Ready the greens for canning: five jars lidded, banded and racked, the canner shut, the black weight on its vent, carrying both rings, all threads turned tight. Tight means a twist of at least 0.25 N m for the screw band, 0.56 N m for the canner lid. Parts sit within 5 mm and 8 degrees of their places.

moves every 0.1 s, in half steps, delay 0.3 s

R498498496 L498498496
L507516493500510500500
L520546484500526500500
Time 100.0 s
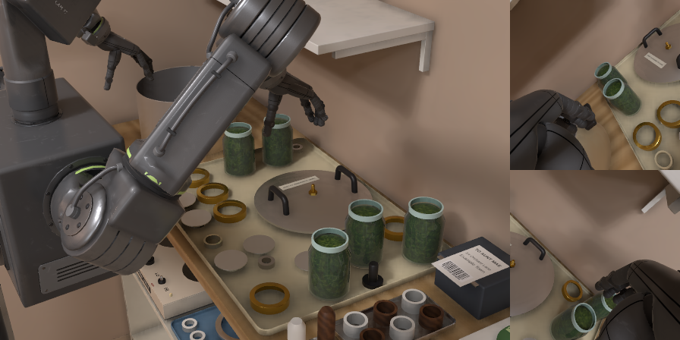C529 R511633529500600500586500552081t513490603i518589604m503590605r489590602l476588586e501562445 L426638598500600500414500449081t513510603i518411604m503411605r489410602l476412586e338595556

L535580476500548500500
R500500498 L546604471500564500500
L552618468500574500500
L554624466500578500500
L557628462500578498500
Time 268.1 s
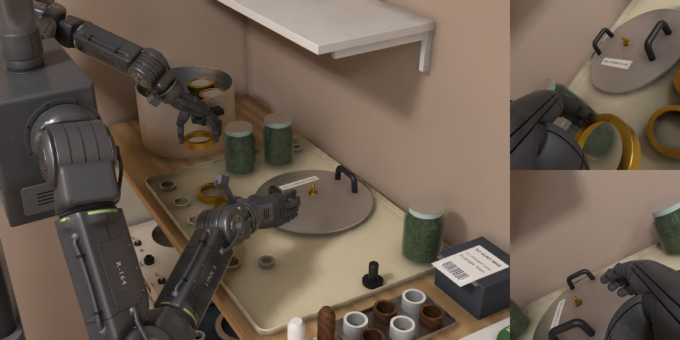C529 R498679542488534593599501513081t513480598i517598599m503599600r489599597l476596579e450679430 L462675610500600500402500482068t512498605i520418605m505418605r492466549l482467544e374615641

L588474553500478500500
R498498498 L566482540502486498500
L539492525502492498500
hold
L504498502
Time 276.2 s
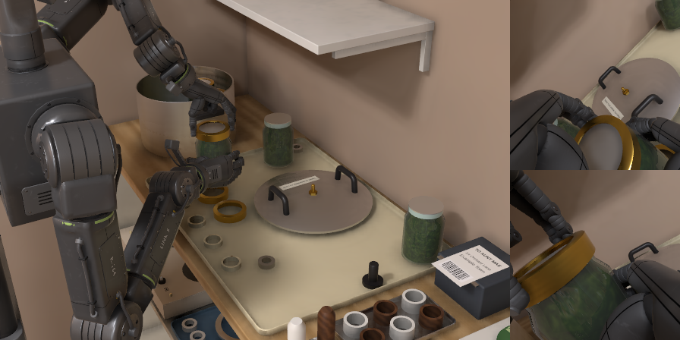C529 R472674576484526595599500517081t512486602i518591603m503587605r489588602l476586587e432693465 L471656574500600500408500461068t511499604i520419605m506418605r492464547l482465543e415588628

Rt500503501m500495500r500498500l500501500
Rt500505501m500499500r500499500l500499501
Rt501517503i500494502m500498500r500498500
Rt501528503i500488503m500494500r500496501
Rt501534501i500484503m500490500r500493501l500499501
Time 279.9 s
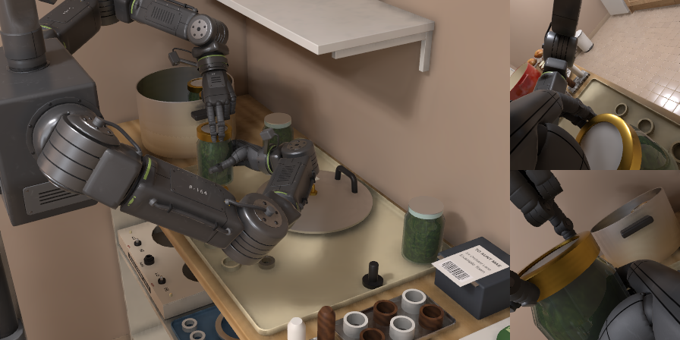C529 R471674573404526487486500599078t514496605i516588603m503584606r489585602l476581589e492660485 L473656575500600498478502598068t513498605i520418605m505418606r492464547l482465543e407603636

Rt499487494i502505497m500510496r500510496l500513492
Rl500510493
Rt500495497l499507495
Rl499502498
Rt500501501i501499500
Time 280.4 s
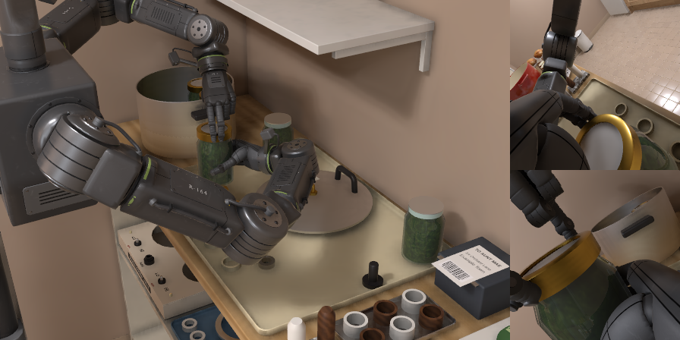C529 R471674573404526486486500599081t513483600i518597600m503594603r489595599l477592583e492660485 L473656575500600499478501598068t512499605i520419606m505418606r492464547l482465543e407603636

Rl500501499
Ri500498501
hold
Ri500498501
R500498498500502500500i500498501 L498494496500498498500t503461493m500520497
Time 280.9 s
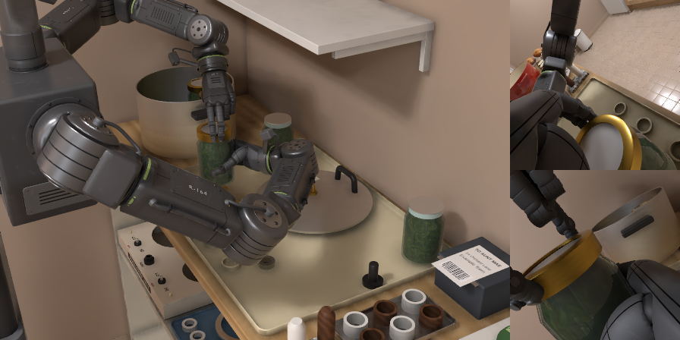C529 R471674573404526487486500599081t513483600i519597600m503595602r489596598l477591584e492660485 L473656575500600499478501598068t512499605i520419606m505418606r492464547l482465543e407603636

R506498499500506500500 L498494496500494498500
R508498497500518500500 L498494498500480500500
R507500495500532498500 L496494498500462500500
R503500492500548498500 L496494498500444500500e467474504
R499500492500562498500 L495494495500430500500
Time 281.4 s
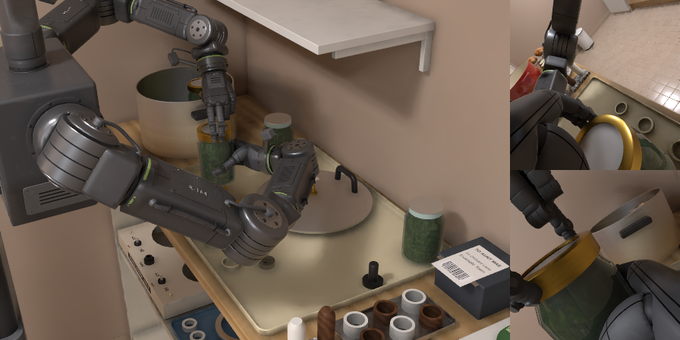C529 R471674573404526490489500599081t513483600i518595601m503595602r489596598l477591583e492661484 L473656575500600499475501597068t512499605i520419606m505418606r492464547l482465543e407603636

R497498490502570500500e492516394 L495494495500422500500
R495498489502572500500i500501500 L495494493500420500500
R495498491502572500500 L495494493500418500500
R495500493500574500500 L495492493500418500500
R487494492504562502500e511468445 L496492496498426498500t504461493
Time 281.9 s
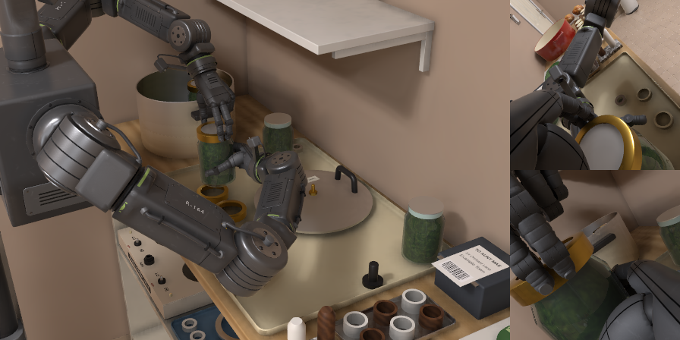C529 R472675573408528528529500596081t513483600i518595601m503595602r489597598l477591583e491664465 L472656575500600500434500575068t512499605i520419606m505419606r492464547l482465543e400596636

R487490492506550503500e473520458 L498492496498440498500
R491488495506540503500 L498494496498452498500
R496492498504538500500 L498494496500458500500
R498498498502542500500 L496494496500454500500
R496500498500552500500 L496496496502442500500
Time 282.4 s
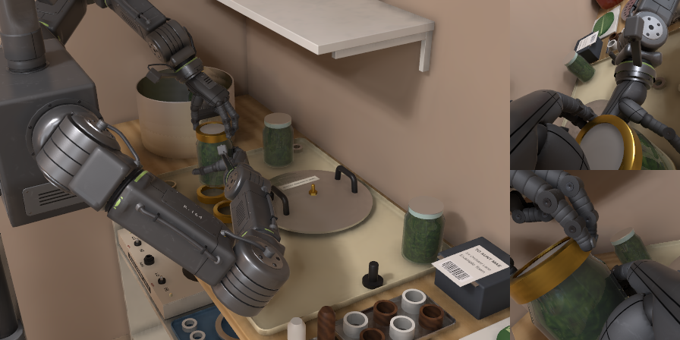C529 R471674573427527563565500576081t513483600i518596601m503595602r489597598l477591583e488664453 L472656574500600499407500536068t513499604i520419606m505419605r492464547l482465543e400589634

R496500498500564500500 L496496496500430500500e545486479
R498500498500572500500 L499494494500424498500
R500502496500574500500 L498494496500424498500
R500502496500568502500e299552561 L498494496500430498500e561476463
R500502498498556502500 L498494496500444500500e549470461
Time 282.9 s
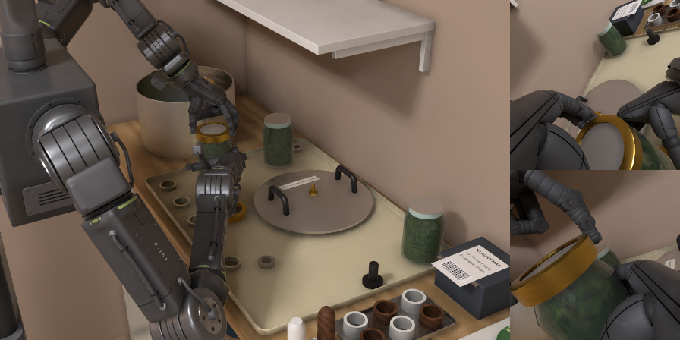C529 R471674574453526584587499549081t513483600i518596601m503595602r489597598l477591583e458687455 L472656574500600500400500496068t513499604i520419606m505419605r492464547l482465543e406587631

R499502506 L500494496502464500500
R497502510
R497500510500506500500
hold
hold
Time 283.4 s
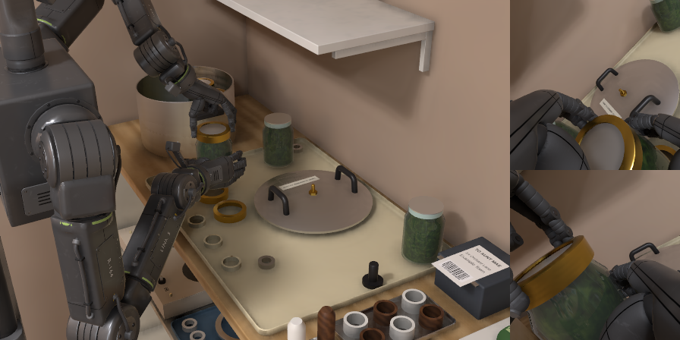C529 R472674575484526595599500517081t513483600i518596601m503595602r489597598l477591583e429693465 L472656573500600500408500461068t513499604i520419606m505419605r492464547l482465543e415583625

hold
hold
hold
hold
hold
Re508500499
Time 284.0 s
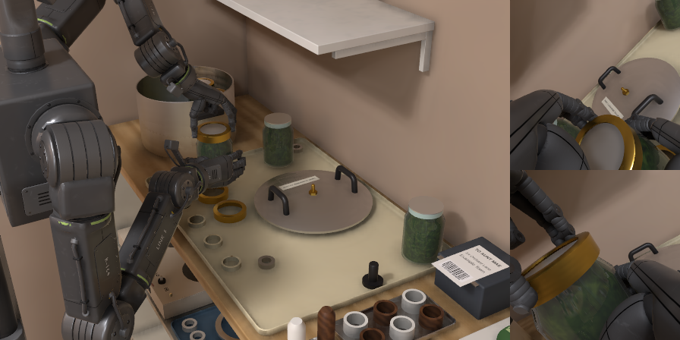C529 R472674576484526595599500516081t513483600i518596601m503595602r489597598l477591583e428693466 L472656573500600500408500461068t513499604i520419606m505419605r492464547l482465543e415583625

hold
hold
R498498498
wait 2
Rt500506503i499494503m500496502r501496502l500494504
Ri499493503r501496503l500493504
Rt500507503i500493503m500496503
Rt500506502i500499500m500496502r500496502
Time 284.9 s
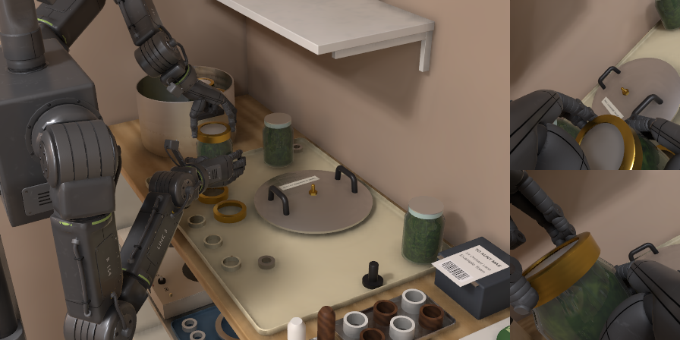C529 R472674576484526595599500516081t513483600i518595601m503595602r489596598l477591583e429693466 L472656574500600500408500461068t513499604i520419606m505419605r492464547l482465543e415583625

Rt500501500i500501499m500496501r500494501l499501500
Rm500495500r500494501l499502499
Ri500502499m500494500r500495501
Ri500503499m500494500r500494500l500498501
Rt500499500m500494500l500495502
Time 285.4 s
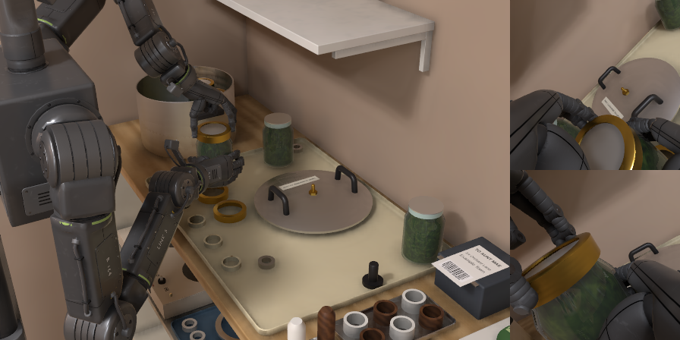C529 R472674576484526595599500516081t513489603i518591603m503589605r490589602l476586587e429693466 L472656574500600501408500461068t513499604i520419606m505419605r492464547l482465543e415583625

Rm500494500r500496500l500495502
Rm500494500r500495500l500499500
Rt500510503i500495502m500498501r499500500l500503498
Rt500523504i500490503m500497500l500505498
Rt501534504i500484504m500493500r500502500
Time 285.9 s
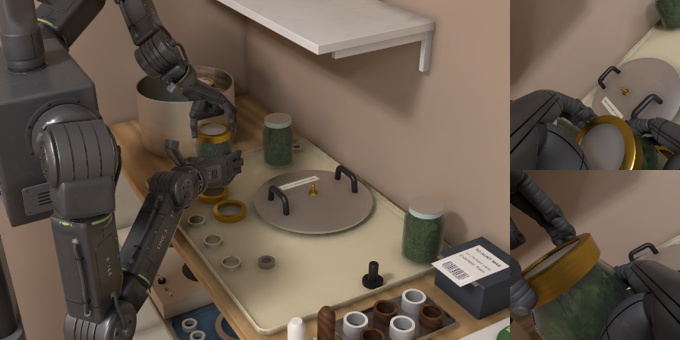C529 R472674576484526595599500516081t513486602i518594602m503581605r490582602l477579590e429693466 L472656573500600500408500461068t513499604i520419606m505419605r492464547l482465543e415583625

R498500498500494500500m500490500r500495501l499501500 L496494498500506498500
R498500500500478500500t501529501i500483504m500481498r501490501l500498501 L496496498500524500500
R500500500500460500500i499485504m500480498l500499501 L496496498500546500500e459512525
R502498500500442500500i499484504l500499501 L498496498500566500500
R502498498500430500500m500483498l500498501 L498494500498578498500e434518532
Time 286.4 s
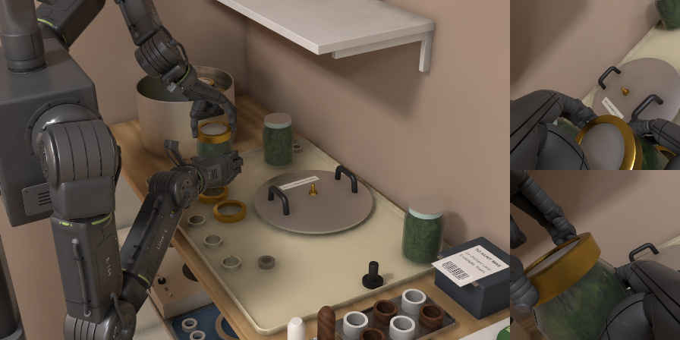C529 R471674576483526595598499518075t513497605i518586604m503583605r490583602l476583589e432693465 L472656574500600500407500462068t513499604i520419606m505419605r492464547l482465543e415583626

R500498496498422500500 L498494500498586498500
R503498494498426500500 L500494500498582496500
R505498493496442502500 L500494498498568496500t503459493i498521500m501517498
R507498493498458502500 L502492498498552496500
R505498495498468502500i501483504m501485499r500494500l500498501e607382517 L500492498498540496500e487516511
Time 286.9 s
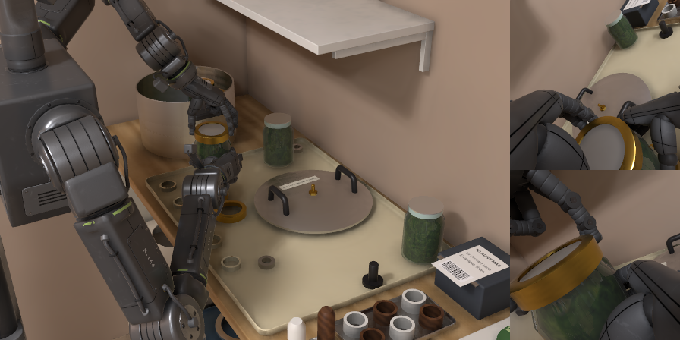C529 R470674576445526579582498558076t512495604i516587605m503580605r490581602l477580590e473679455 L471657574498600500400498509068t513500604i520420606m505420606r492464547l482465543e403587632

R506500497496472500500e576410523 L500492498498536496500e491520511
R506500499496470500500 L500494498498538498500
R504500502498458500500t499532502i500483504r500494500e498514534 L500496500500552498500
R500496502500440500500 L498494500500568498500t500460493i499522500
R498494500502426502500t498533502m500488499l500498501 L498492500498580498500
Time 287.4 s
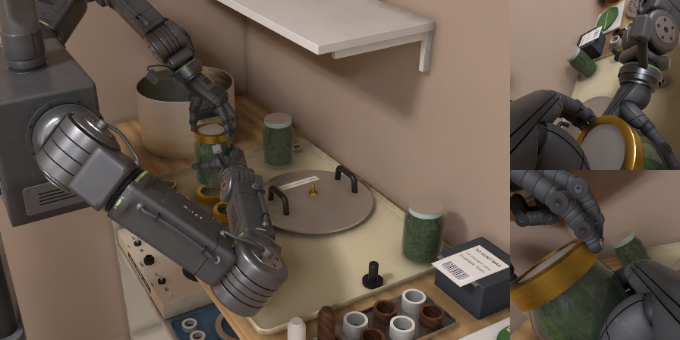C529 R470674575424527559561500579077t514494604i518588605m503579605r489579602l477578591e494658457 L471657574500600500409500542068t514500604i519420606m505420606r492464547l482465543e400590634

R498494498504420502500 L498490498498586498500
R498494498502422502500 L500492500498586500500
R498496498502428502500 L500492498500582500500
R496496498502440502500 L498492498500570500500
R496496496502452502500 L496494498500556500500t500462493i498525500m500520497e537520492
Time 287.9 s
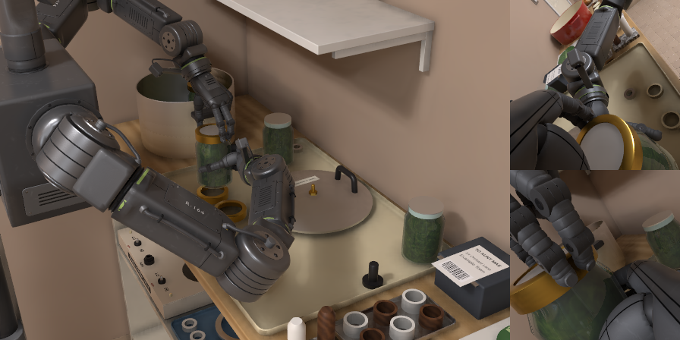C529 R471675574406528522523500597078t513492604i518587605m503578606r489578602l477577591e492663471 L472657574500600499440501580068t513499604i520419606m505419606r492464547l482465543e401597636

R496496496502470500500 L496494498500536500500
L496494498502518500500
Rt497533502i499485503r501494500l501499500
Lt496461493
R498500496500498500500
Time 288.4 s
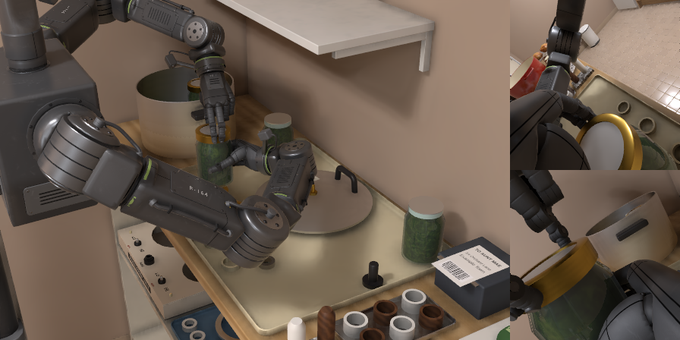C529 R470674574404526489488499599078t514493604i518587605m503578606r489578602l476577591e493660485 L472657574500600498476502597068t516498605i519418605m504419605r492464547l482465543e406602636

R498500496 Lt494461493m502519498
R498500496500500500500t498517502i500492502m501494499r501497500
R497500494500504500500t500501500i500501500m500499500r499500500
R497500494500506500500t500499499m500501500r500501500l500501500 Lt493461493i500525500
Rt500498499i500502499m500501500r500502500
